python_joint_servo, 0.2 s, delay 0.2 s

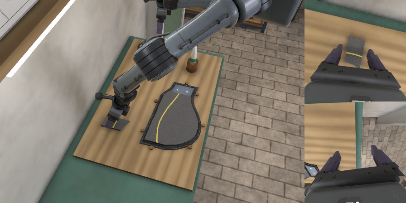R joints 21 -7 -29 73 66 -95 120, 502 -92 136, 4 3 -100, 40 -92 -2, 94. L joints 64 67 -122 89 -16 -20 -59, 406 487 56, 33 9 -94, 26 -97 0, 76. Torso joints 584. Base. Camera -109 1064 1111, 31 -55 -78, -86 -51 3
right.servo_j([0.361, -0.119, -0.502, 1.283, 1.147, -1.663, 2.099])
right.gripper.move(0.094)
left.servo_j([1.110, 1.172, -2.121, 1.553, -0.285, -0.349, -1.032])
left.gripper.move(0.076)
torso.move(0.584)
base.move(0.000, 0.000, 0.000)

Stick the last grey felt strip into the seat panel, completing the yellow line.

right.servo_j([0.361, -0.118, -0.503, 1.283, 1.147, -1.664, 2.099])
left.servo_j([1.090, 1.149, -2.121, 1.530, -0.271, -0.351, -1.027])
